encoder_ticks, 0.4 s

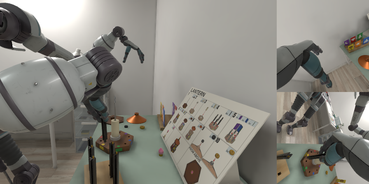R joints 42 40 -25 110 92 -93 -102, 560 -150 161, 31 35 -88, -73 68 1, 4, tips 22 45 153, 34 69 154, 9 69 154. L joints 55 57 -8 103 56 -92 15, 701 502 398, 0 0 -100, -100 0 0, 119, tips 21 14 152, 30 -130 154, 6 -130 154. Torso joints 521. Base. Camera 657 -726 371, 7 98 -18, 100 -7 2
2522,2502,1766,3305,3095,995,883,4,22,45,153,34,69,154,9,69,154,2675,2695,1956,3217,2688,1007,2219,119,21,14,152,30,-130,154,6,-130,154,521,0,0,2048

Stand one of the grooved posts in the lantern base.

2609,2482,1674,3241,3156,894,752,0,23,61,147,32,62,152,8,61,151,2674,2694,1956,3217,2688,1008,2219,119,21,14,152,30,-130,154,6,-130,154,522,0,0,2048
